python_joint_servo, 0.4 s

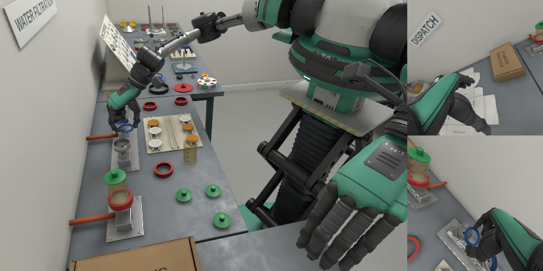R joints 40 64 -47 103 44 -59 43, 532 -327 130, 1 0 -100, 100 -9 1, 26, tips 15 17 124, 15 73 125, 6 43 71, -10 40 63, -22 39 57. L joints 102 82 -93 130 66 -69 52, 440 270 287, 1 0 -100, -100 0 -1, 96, tips 15 12 123, 21 -106 124, 4 -106 125, -13 -107 122, -28 -104 102. Torso joints 326. Camera 714 330 585, -48 -64 -60, -82 57 3
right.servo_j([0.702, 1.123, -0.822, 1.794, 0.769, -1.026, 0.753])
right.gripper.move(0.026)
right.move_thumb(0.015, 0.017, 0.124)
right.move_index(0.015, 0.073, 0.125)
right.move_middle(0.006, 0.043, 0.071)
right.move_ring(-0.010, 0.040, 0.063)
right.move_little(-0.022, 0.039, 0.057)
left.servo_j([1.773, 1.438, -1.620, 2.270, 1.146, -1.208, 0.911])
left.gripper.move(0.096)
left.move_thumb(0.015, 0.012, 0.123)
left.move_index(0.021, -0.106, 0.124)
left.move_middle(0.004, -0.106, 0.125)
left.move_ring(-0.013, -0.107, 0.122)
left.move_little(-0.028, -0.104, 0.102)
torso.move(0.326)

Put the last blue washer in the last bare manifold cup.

right.servo_j([0.750, 1.052, -0.823, 1.698, 0.770, -1.035, 0.694])
right.gripper.move(0.011)
right.move_thumb(0.015, 0.020, 0.124)
right.move_index(0.015, 0.070, 0.125)
right.move_little(-0.021, 0.039, 0.057)
left.servo_j([1.773, 1.439, -1.620, 2.270, 1.147, -1.208, 0.911])
